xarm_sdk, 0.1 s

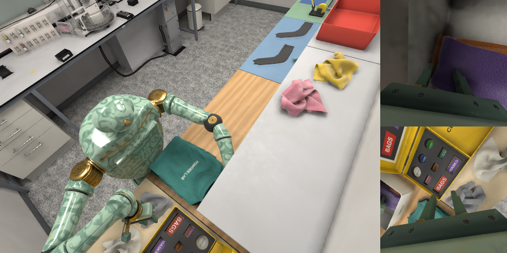R 417 -221 227, 24 0 -97, -68 -71 -17, 36. L 756 109 68, 65 0 -76, -76 1 -65, 50. Base. Camera 696 -149 1054, -41 39 -82, 80 59 -12
right.set_servo_cartesian([417.0, -220.8, 226.8, -170.1, -9.6, -45.6])
right.set_gripper_position(275)
left.set_servo_cartesian([756.4, 108.8, 67.9, -139.8, 0.2, -90.6])
left.set_gripper_position(386)
base.move(0.0, 0.0, 0.0)

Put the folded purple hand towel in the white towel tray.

right.set_servo_cartesian([416.9, -220.7, 226.8, -170.1, -9.6, -45.6])
left.set_servo_cartesian([764.7, 109.0, 73.0, -138.3, -0.8, -91.6])
left.set_gripper_position(434)
